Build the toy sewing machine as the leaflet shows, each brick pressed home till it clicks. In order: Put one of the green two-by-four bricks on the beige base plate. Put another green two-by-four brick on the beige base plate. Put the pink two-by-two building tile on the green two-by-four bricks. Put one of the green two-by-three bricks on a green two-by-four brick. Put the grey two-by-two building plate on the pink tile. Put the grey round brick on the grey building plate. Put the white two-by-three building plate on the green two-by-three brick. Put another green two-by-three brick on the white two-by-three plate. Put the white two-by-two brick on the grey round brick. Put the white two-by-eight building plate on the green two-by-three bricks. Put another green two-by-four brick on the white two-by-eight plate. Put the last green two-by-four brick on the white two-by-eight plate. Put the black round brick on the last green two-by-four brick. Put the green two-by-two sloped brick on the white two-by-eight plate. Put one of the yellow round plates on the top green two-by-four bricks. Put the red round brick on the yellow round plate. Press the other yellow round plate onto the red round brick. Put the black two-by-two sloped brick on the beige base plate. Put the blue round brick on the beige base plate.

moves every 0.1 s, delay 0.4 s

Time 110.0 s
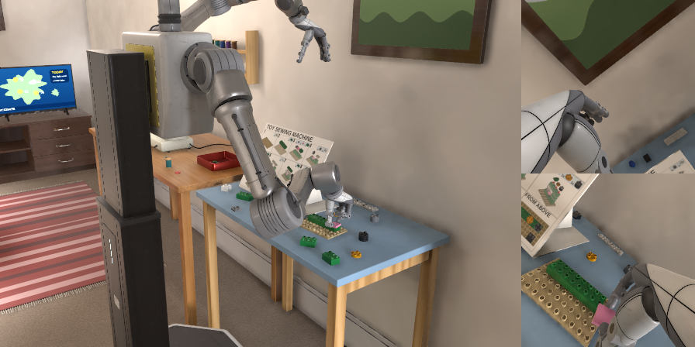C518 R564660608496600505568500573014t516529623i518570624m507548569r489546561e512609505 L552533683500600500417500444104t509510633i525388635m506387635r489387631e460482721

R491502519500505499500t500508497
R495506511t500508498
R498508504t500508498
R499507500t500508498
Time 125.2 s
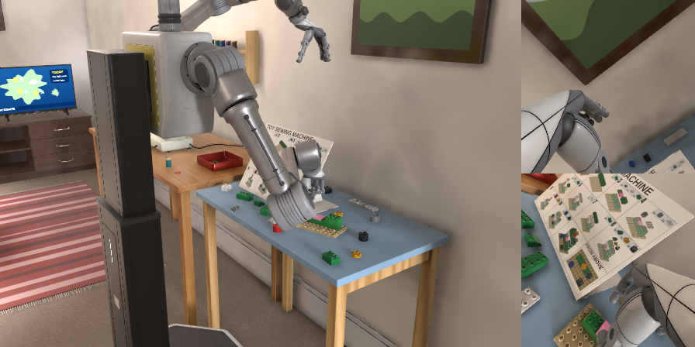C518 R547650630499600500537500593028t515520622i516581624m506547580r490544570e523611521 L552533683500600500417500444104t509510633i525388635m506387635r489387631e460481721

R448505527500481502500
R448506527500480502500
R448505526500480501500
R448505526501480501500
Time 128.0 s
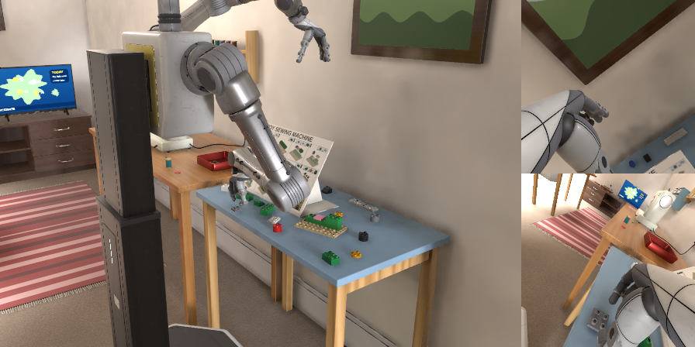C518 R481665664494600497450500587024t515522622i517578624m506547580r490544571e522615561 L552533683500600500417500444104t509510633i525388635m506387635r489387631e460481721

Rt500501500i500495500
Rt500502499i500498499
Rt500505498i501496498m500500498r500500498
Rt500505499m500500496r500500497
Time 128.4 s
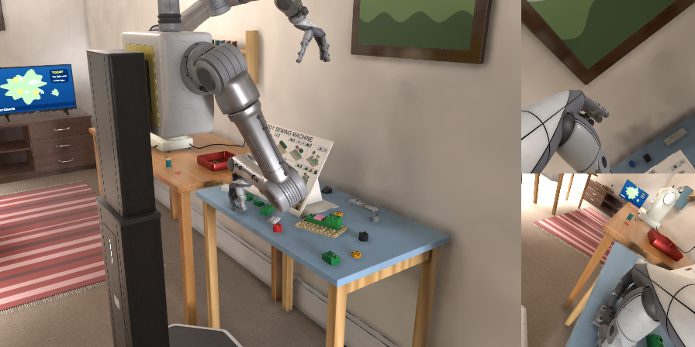C518 R481671665494600497450500586017t516527622i518572624m506547580r490544571e520615562 L552533683500600500417500444104t509510633i525388635m506387635r489387631e460481721

Rt500505499
Rt500504500m500500497r500500497
R500500499i500496499m500500497r500500497
R500498499m500500497
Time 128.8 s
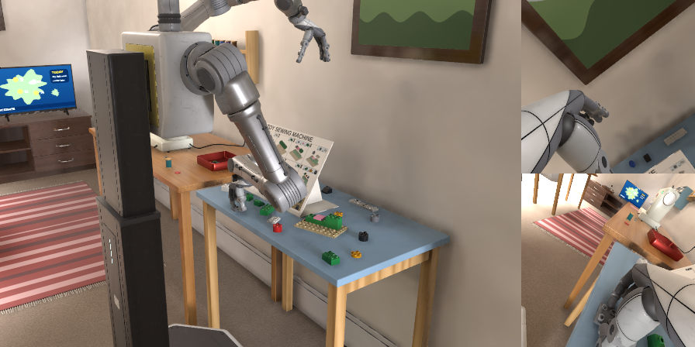C518 R480671665494600497450500586015t516528622i518571623m507547579r490544570e520616562 L552533683500600500417500444104t509510633i525388635m506387635r489387631e460481721

R500494499t500504499m500500497r500501498
R500491499
R501487499500501500500t500505499i501495499r499501498
R504484497500504500500t500506499i501494499m500501498r499501498
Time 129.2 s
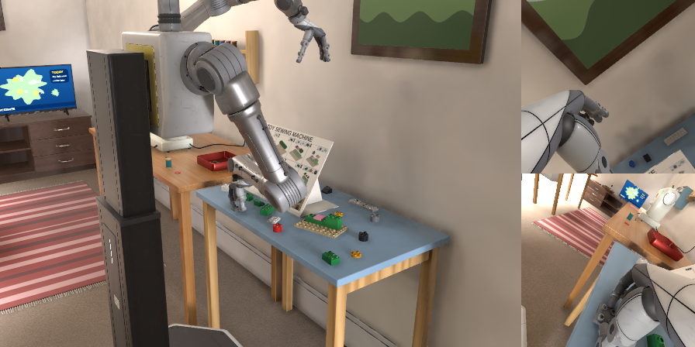C518 R481670665494600497450500586014t516529622i518571623m507547575r490544566e520616562 L552533683500600500417500444104t509510633i525388635m506387635r489387631e460481721

R513482493500508500500t500507498i501493498r500501498
R524481488500512500500t500508498m500501497r500501498
R534482483500516500500t500508498i501492497r500501498
R540484480500519500500t500508498m500500498r500501498
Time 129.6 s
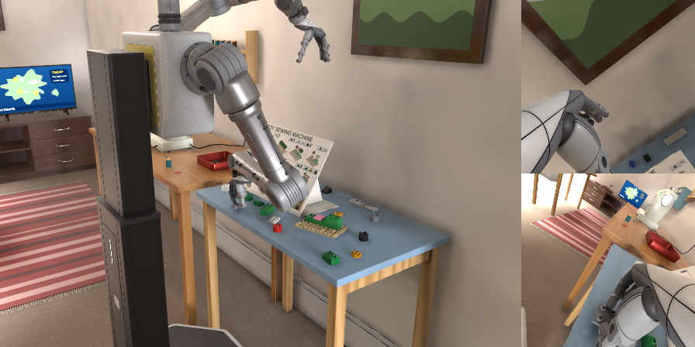C518 R481666664495600497450500587013t516529622i518570623m507547572r489545564e521615561 L552533683500600500417500444104t509510633i525388635m506387635r489387631e460481721

R543486479500520500500
R543487479500519500500
R543487479500519499500t500508498
R543486479500520499500t500508498m500501499
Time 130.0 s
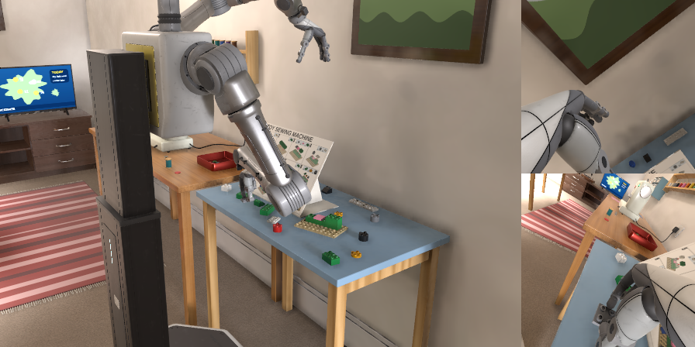C518 R492658659494600498468500595014t516529622i518570624m507548569r489546561e522615554 L552533683500600500417500444104t509510633i525388635m506387635r489387631e460481721

R543486479500520500500t500508498
R543487479499519500500t500508498
R543487480499519499500t500508498
R543487480500520499500t500508498
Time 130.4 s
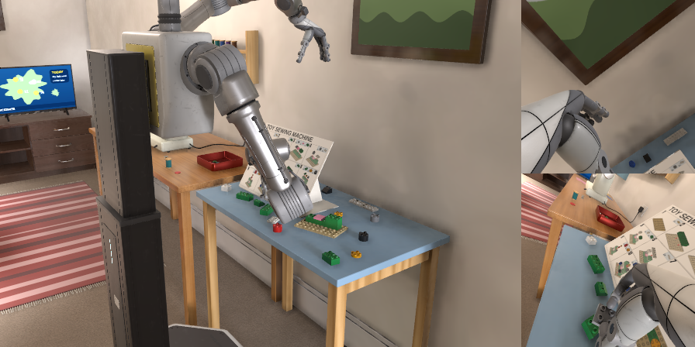C518 R510652651493600500495499600014t516529622i518570624m507548568r489547561e522615541 L552533683500600500417500444104t509510633i525388635m506387635r489387631e460481721

R542489480500519499500t500508498
R540493480499518499500t500508498
R535501483499516499500t500508498
R529511487500515499500t500508498
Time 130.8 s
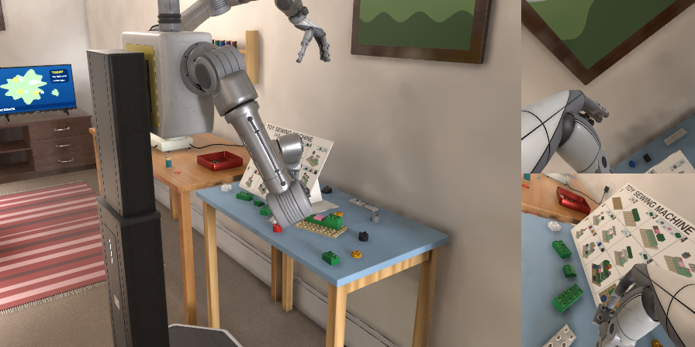C518 R527646643493600502522500598014t516529622i518570624m507549568r489547560e522614532 L552533683500600500417500444104t509510633i525388635m506387635r489387631e460481721

R520522490500514500500t500508498
R513529493500513500500t500508498
R507530496500512499500t500508498
R502528498500510499500t500508498
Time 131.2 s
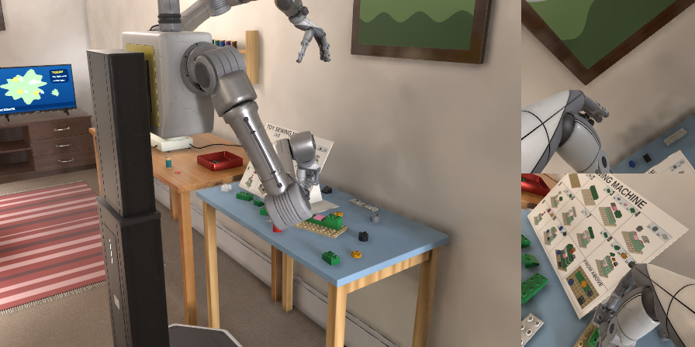C518 R543644636494600503545500589014t516529622i518570624m507549568r489547560e521614527 L552533683500600500417500444104t509510633i525388635m506387635r489387631e460481721

R499522500500506499500t500508498
R499515500t500508498
R499508500t500508498
Rt500508498
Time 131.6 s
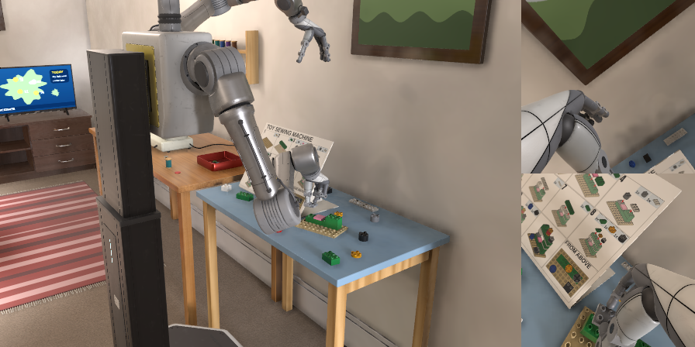C518 R549655633495600504560500580014t516529622i518570624m507549568r489547560e514617526 L552533683500600500417500444104t509510633i525388635m506387635r489387631e460481721

Rt500508498
Rt500508498
R499501500500501500500t499508498
R499502500501501501500t499508498
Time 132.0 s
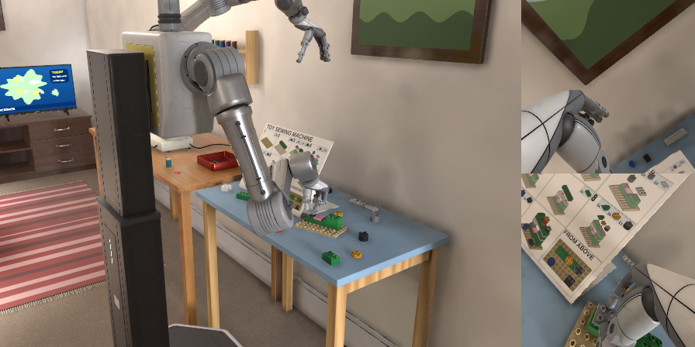C518 R549660633495600504563500578014t516529623i518570624m507549568r489547560e509619527 L552533683500600500417500444104t509510633i525388635m506387635r489387631e460481721

R499502500502501502500t499508497
R500502499502501503500t499508497
R500503499502501503500t499508497
R500503499502501502500t499508498
R500504499t499508498
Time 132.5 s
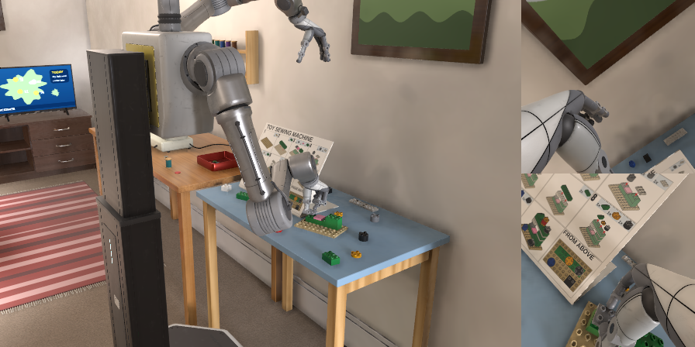C518 R549660633494600505564500577014t516529623i518570624m507549568r489547560e509619527 L552533683500600500417500444104t509510633i525388635m506387635r489387631e460481721

Rt499508498
R499501500t499508498
Rt499508498
Rt499508498
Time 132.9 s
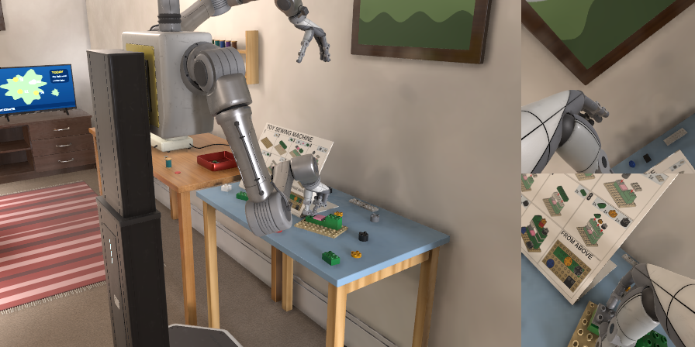C518 R549661633491599508565500576014t516529622i518570624m507549568r489547560e508619527 L552533683500600500417500444104t509510633i525388635m506387635r489387631e460481721

Rt499508498
R500501500t499508498
R501502500t499508498
Rt499508498
R500501499t499508497
R499502499t499508497
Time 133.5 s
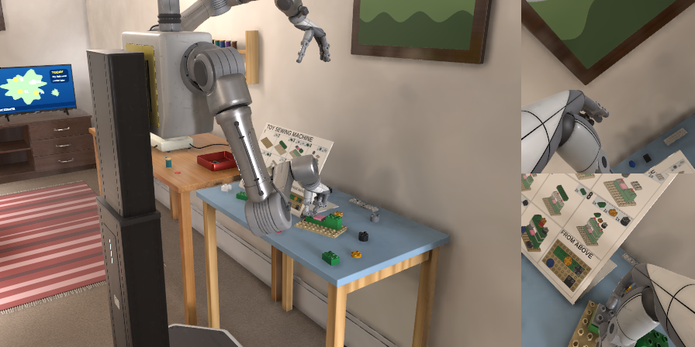C518 R549662633491599508565500576014t516529623i518570624m507549568r489547560e508619526 L552533683500600500417500444104t509510633i525388635m506387635r489387631e460481721

R499503499t499508497
R499503500t499508498
R499503500t499508498
Rt499508498
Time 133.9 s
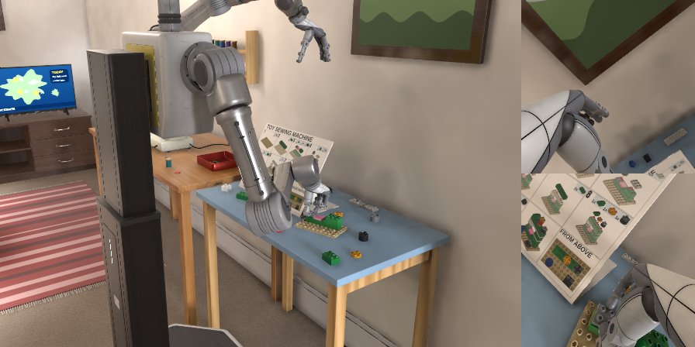C518 R549662633491599508565500576014t516529622i518570624m507549568r489547560e508619527 L552533683500600500417500444104t509510633i525388635m506387635r489387631e460481721

Rt499508498
Rt499508498
Rt499508498
Rt499511497i502490496m500499501
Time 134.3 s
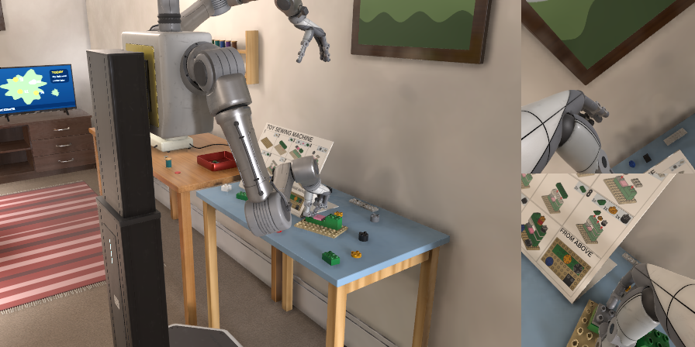C518 R549663633491599508565499576014t516529622i518570623m507549568r489547560e508619527 L552533683500600500417500444104t509510633i525388635m506387635r489387631e460481721

Rt500518495i503484493m500499502r500499501
Rt501524492i504478489m500499501
R499504500t501524492
R499506500t501525491r500501499
R499508500t501525491m500501499
R499510499t501525491e504499500
R499511499t501525491e504499499
R499512499t501525492e501500500
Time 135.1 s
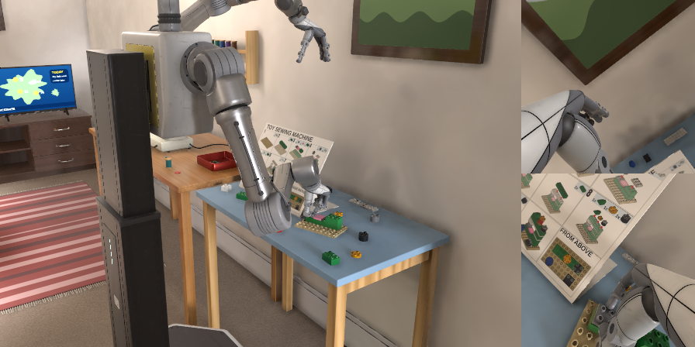C518 R549663633491599508565499576014t516529623i518569623m507548569r489546561e508619527 L552533683500600500417500444104t509510633i525388635m506387635r489387631e460481721

R499512499t502525492
R499512499t502525492
Rt502525492
Rt503525492
